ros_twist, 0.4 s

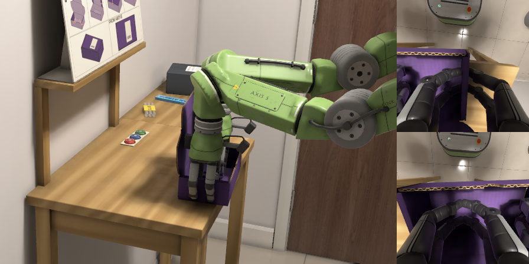R 493 -29 836, 0 6 -100, -7 100 6, 0, tips 18 -5 144, 18 4 145, -18 4 145, -18 -5 145. L 483 102 841, 0 1 -100, -7 100 1, 3, tips 18 12 144, 18 -8 142, -18 -8 143, -18 12 144. Base. Camera 187 1383 1498, 22 -90 -36, -96 -26 6

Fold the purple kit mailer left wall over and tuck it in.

right_twist: {linear: {x: 0.001, y: -0.001, z: -0.001}, angular: {x: 0.00, y: 0.00, z: 0.00}}
right_gripper: {position: 0.000}
right_thumb: {thumb_x: 0.000, thumb_y: 0.000, thumb_z: 0.000}
right_index: {index_x: 0.000, index_y: 0.000, index_z: 0.000}
right_middle: {middle_x: 0.000, middle_y: 0.000, middle_z: 0.000}
right_ring: {ring_x: 0.000, ring_y: 0.000, ring_z: 0.000}
left_twist: {linear: {x: 0.002, y: 0.006, z: 0.040}, angular: {x: 0.07, y: -0.18, z: 0.00}}
left_gripper: {position: 0.000}
left_thumb: {thumb_x: 0.000, thumb_y: 0.044, thumb_z: 0.020}
left_index: {index_x: 0.000, index_y: -0.046, index_z: 0.026}
left_middle: {middle_x: 0.000, middle_y: -0.049, middle_z: 0.026}
left_ring: {ring_x: 0.000, ring_y: 0.069, ring_z: 0.039}
cmd_vel: {linear: {x: 0.000, y: 0.000}, angular: {z: 0.000}}
